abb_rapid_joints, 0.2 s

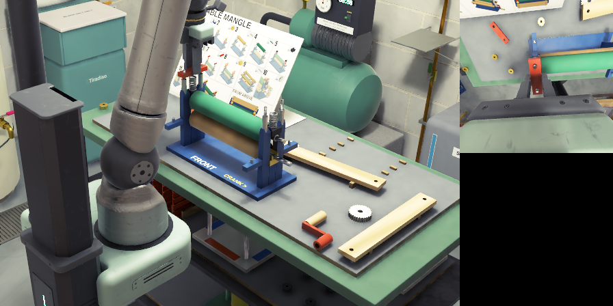R joints 11 16 51 105 -13 65 45, 419 240 235, 0 0 -100, 0 -100 0, 22. Torso joints 526. Base. Camera -645 -963 904, 62 61 -50, 71 -70 2
MoveAbsJ [10.9,15.6,50.9,105.3,-13.4,65.1,44.6], vmax, fine, tool0;
g_MoveTo 21.6;
Set_torso [526.1];
Set_base [0.0,0.0,0.0];

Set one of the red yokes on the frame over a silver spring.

MoveAbsJ [11.9,16.2,52.2,105.8,-14.3,64.5,45.3], vmax, fine, tool0;
g_MoveTo 0.0;
Set_base [0.0,-0.1,0.0];
